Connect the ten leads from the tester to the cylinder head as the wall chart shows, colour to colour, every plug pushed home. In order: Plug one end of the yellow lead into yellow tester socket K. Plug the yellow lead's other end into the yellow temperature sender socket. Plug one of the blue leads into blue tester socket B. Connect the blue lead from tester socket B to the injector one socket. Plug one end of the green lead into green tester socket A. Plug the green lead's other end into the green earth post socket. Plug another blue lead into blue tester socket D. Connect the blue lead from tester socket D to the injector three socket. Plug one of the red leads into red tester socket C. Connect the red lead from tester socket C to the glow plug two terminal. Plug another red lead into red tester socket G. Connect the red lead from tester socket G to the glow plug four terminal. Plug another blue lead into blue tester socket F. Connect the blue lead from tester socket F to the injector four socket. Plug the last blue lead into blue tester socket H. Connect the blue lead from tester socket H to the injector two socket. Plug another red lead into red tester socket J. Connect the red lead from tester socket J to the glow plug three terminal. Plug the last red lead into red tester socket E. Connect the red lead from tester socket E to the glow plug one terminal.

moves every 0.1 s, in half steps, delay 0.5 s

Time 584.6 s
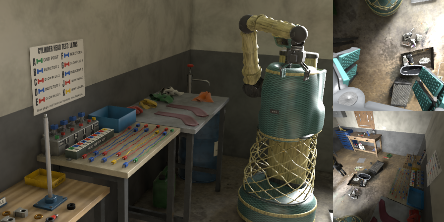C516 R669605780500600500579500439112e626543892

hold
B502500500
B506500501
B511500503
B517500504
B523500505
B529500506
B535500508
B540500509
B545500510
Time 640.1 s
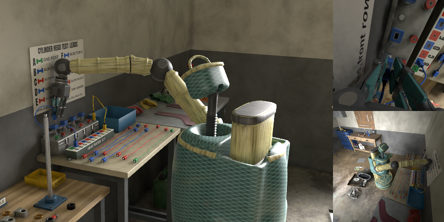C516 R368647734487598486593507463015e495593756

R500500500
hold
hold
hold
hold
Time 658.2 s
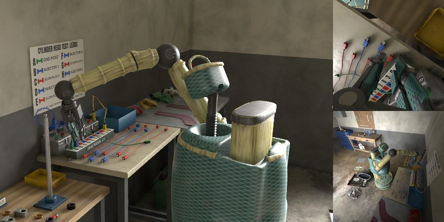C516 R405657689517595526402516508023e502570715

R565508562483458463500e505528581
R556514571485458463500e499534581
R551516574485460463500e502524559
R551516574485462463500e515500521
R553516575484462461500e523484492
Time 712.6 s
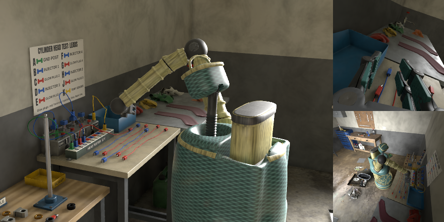C516 R451660806516534593599501483042e537568756

hold
R501508504
R501524512
R500546516e475520516
R499570513501500498500e460528522
R499578506e454532522
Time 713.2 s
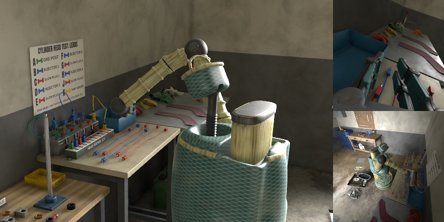C516 R451660806516534593599501483031e537568756

R498572500e459530518
R500554498e468524514
R502540500
R502524500
R500512498
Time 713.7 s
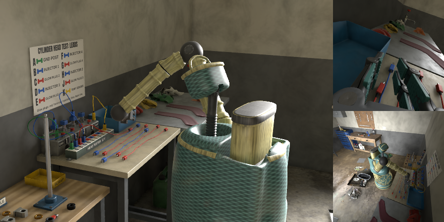C516 R451672809516534593599500483031e532571760

hold
hold
R500500500500500500469
hold
hold
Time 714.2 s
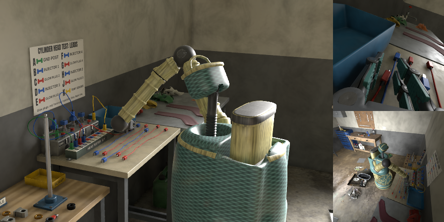C516 R451684809516533593599500483031e524577763

R500498498
R500498500
hold
hold
hold
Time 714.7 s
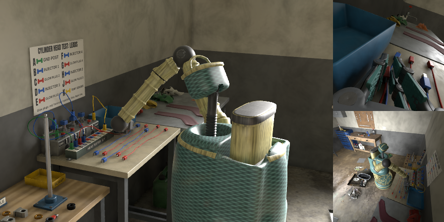C516 R451684809516533593599500483013e523577763

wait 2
R498470492496500501500e520488497
R494438483492502502500e543474491
R488408468477504508500e576466498
R479394458462504511500e597470509
R477388450452504514500e597478517
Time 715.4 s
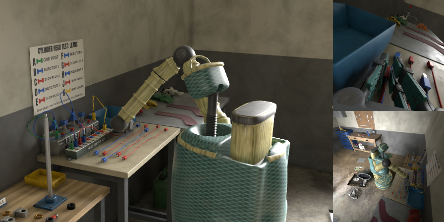C516 R451684809516533593599500483013e524577763

R476390444452504514500e578490518
R471392439452504514500e560496518
R473392439450506514500e544502518
R473390439450506514500e531506517
R473394439450504514500e516508517
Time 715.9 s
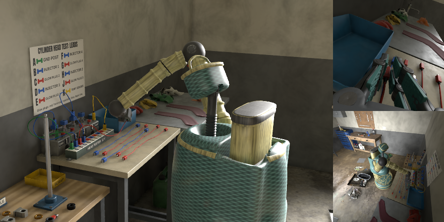C516 R448664801515553583598502481013e543570764

R468394438449504512500e503508514
R462398435449504512500e484510510
R435422436450504514500e455518509
R409450438452506514500e428526509
R391478442451506512500e409536514
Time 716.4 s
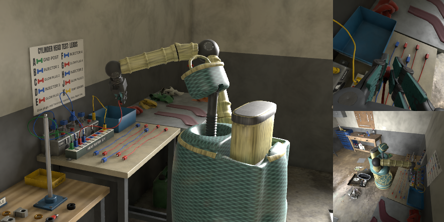C516 R441637787510583555597504476013e554570767

R381496445450504514500
R378506447450504516500
R383516450450506516500
R400550454454506513500
R426588467460504512500
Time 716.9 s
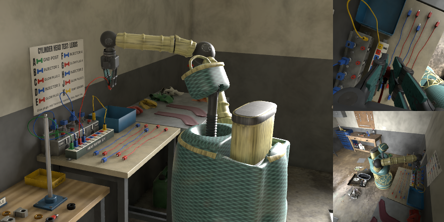C516 R424613768499600508595503469013e540575770

R454612478475502508500e482562554
R474624488e492550545
R481624488
R481618488
R483594490
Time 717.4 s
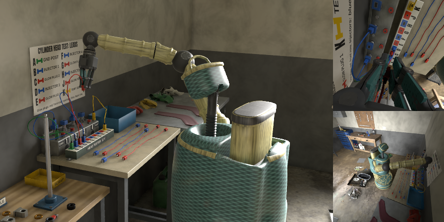C516 R395620754488593466594500465013e520590776

R488568493498502500500
R495532497
hold
hold
R500498498
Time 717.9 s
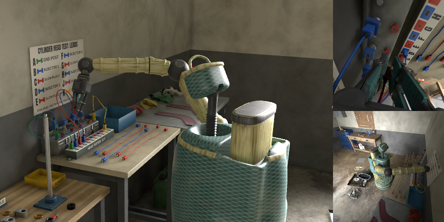C516 R388648751485590459594499465013e517599783

hold
R500500498
R500500500
hold
hold
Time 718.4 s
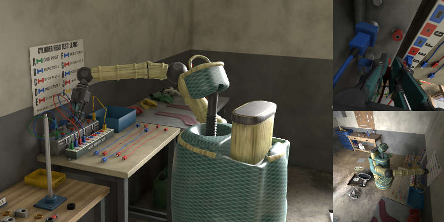C516 R387657750485590458593499464013e516602784

hold
R499504496502500501500
R498510492
R497512488
R495512489
R497510495
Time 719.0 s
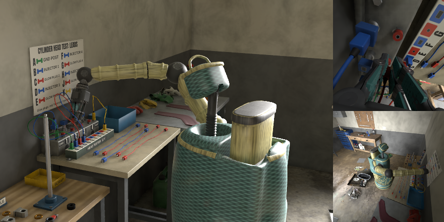C516 R387657750485590458593499464013e515602784

R500510500
R502512501
R502516500
R500522500
R500526500
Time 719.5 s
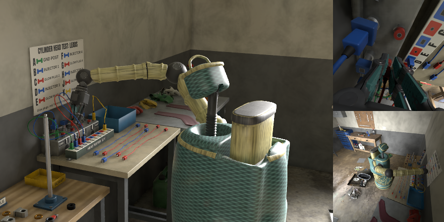C516 R386660748484590459593500464013e515602784

R500526498505500495500
R500524498509500494500
R500520498507500494500
R500516500501500498500
R500514500500500498500
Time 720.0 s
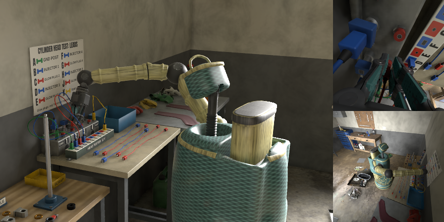C516 R386661748482589458593501464013e515603785

R500514500
hold
hold
R502508500505500503500
R502504500506500509500e516498506
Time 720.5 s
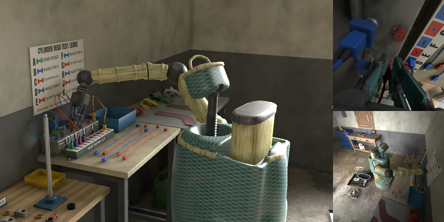C516 R386661748482589458593501463013e515602784

R504506499507500511500
R501508498504498509500
R500510498502498500500
R498510500498500490500
R497512503495500481500
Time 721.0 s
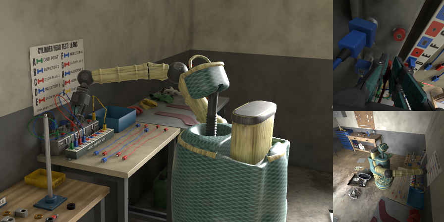C516 R386661748480589460593504463013e516602785

R495510503494500477500
R497510505494500477500
R499506504496500484500
R503510503501500496500
R505512503505500505500
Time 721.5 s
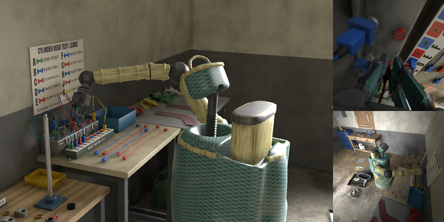C516 R386661748481589459593503464013e516603785

R505518503508500506500
R505522503507498502500
R502522501508498506500
R505518503511500510500
R503512503507500502500
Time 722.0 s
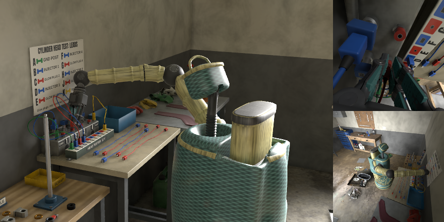C516 R386662748487589456593495463013e512605784

R500506502502498491500
R501506504
hold
hold
hold
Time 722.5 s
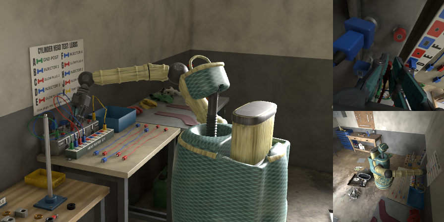C516 R386662748479589459593505463013e517603786

R501502504500500492500
R499500504499500486500
R499502504498500484500
R501504504497500488500
R503508503501500498500
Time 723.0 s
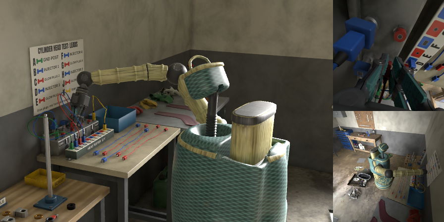C516 R386662748482589458593501464013e515603785

R505508503506500507500
R507510502510500514500
R506510501511498518500
R504510501510498516500
R503508503507500511500
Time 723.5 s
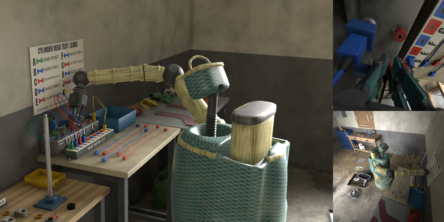C516 R385662748490589456593492464013e511605783

R501508504502500500500
R499510504500500490500
R497514503496500483500
R499518504496500483500
R501518504501500496500
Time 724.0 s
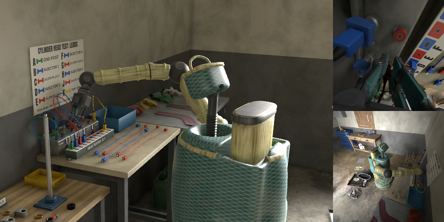C516 R386662747476589461593509463013e519601786

R503518503508500506500e512498507
R503512503507500502500
R500506502502498491500
hold
R501504504503500495500
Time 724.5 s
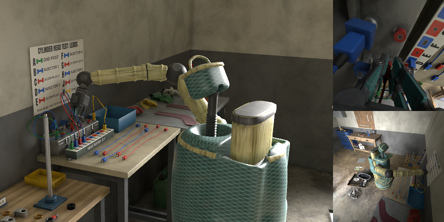C516 R386662748483589457593501464013e515603785

hold
hold
hold
R503502503505500505500
R505500503507500511500
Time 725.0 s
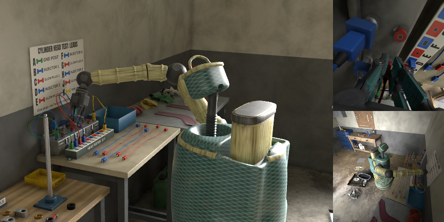C516 R386662748483589458593501464013e515603785

R505502503507500511500
R503504503506500509500
R501506504502500501500
R499508504498500490500
R497508505493500481500
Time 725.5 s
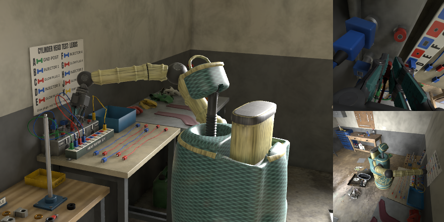C516 R386662748481589460593504464013e516603785

R497508505494500477500
R499508504495500481500
R501508504497500486500
R503508503501500496500
R505508503505500503500
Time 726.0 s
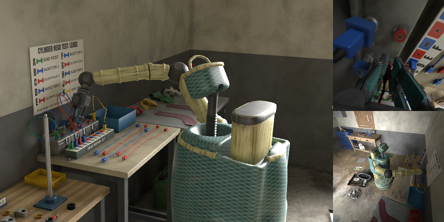C516 R386662748480589459593504464013e517602786

R505512503507500504500
R502516501505500505500
R502518501506498507500
R502516501509498510500
R502510501507500502500
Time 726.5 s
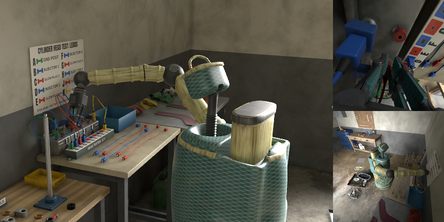C516 R385663748489589456593494464013e511605784

R501504504502500493500
R501502504500500492500
hold
hold
hold
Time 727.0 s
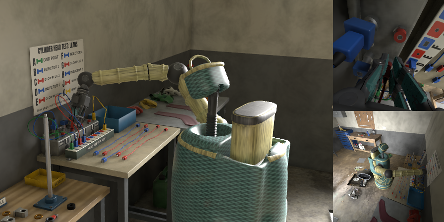C516 R386663748480589459593504464013e516603785

R501502504501500498510
hold
hold
hold
R503482503
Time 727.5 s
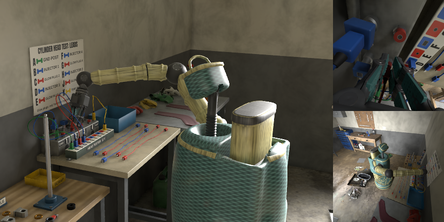C516 R386663748483590459593501463013e515603784

R508452515
R514416517e517482496
R519388512
R521376509
R520370507
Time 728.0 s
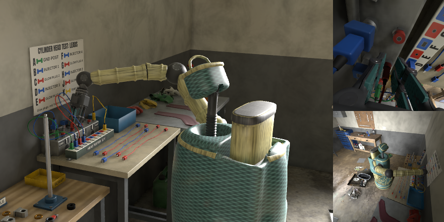C516 R386662749484590459593500463023e515602784

R521378503499504496500
R525392500496512491500
R530418489492524483500e513472478
R536448479488536476500
R540476472485542471500
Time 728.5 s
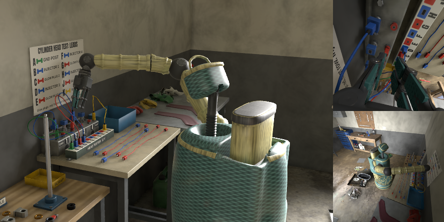C516 R391633752484590459593500463023e520594780

R541488467484542469500
R541494465482542469500
R540498463480542470500
R542500463480542470500
R542500463480542470500
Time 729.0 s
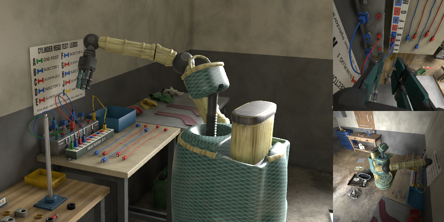C516 R399614750487589456582485445023e523587775

R541504465478540470500
R539512466476540471500
R536522471476540471500
R533532473476538469500e541502517
R525540477476538469500e532508521
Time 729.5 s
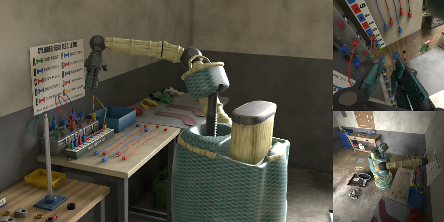C516 R410613740492583446546455423023e533581773

R519548485474538469500e528508520
R516550488474536469500e521508518
R512550489473534467500
R510552489473534465500
R510552491473534465500
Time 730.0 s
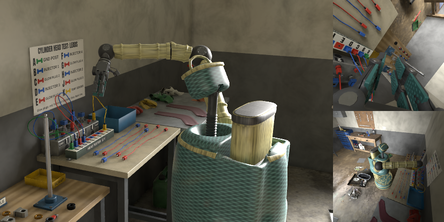C516 R420619732491573432500431427023e545578775

R510552491475534465540
R510552491475532465540
R510552491475532465540
R508552492474530463529
R508550490474530463500
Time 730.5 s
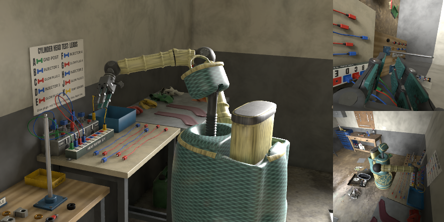C516 R424634728485556419451424457023e551581781

R508552492476530461500
R513550493476528461500
R510552491476528461500
R508554492478528460500
R510552489479528458500
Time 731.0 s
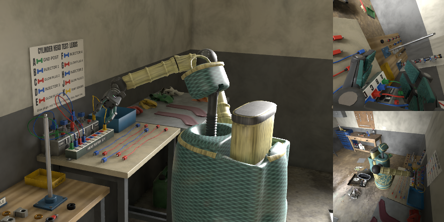C516 R426647726478544413422438489064e553583784

R512556489481528457500
R512562489484524461500
R510552491487518472500
R505526497495508487500
R502504500
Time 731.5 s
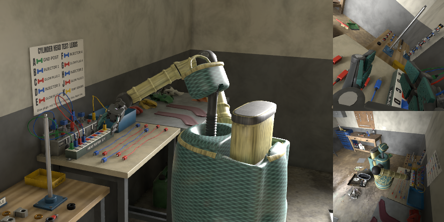C516 R430663724467534412406478526064e553585786

hold
hold
R496514491500498500463
R492528483502496501500
R490540484502496501500
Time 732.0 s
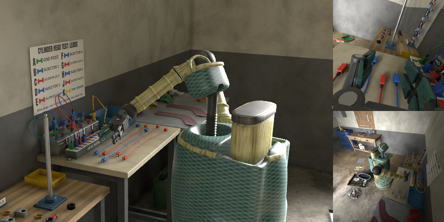C516 R432673722463533413408501540064e552586786

R496544491500496500500
R500538498
R500528500
R500514498
R500508498
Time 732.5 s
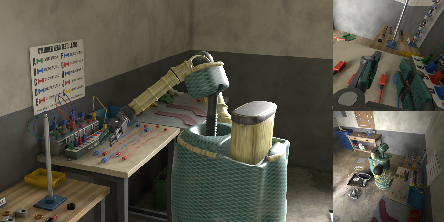C516 R430678719465534413407500538026e547588787

hold
hold
R500498500502500500473
hold
R500500498500500500500
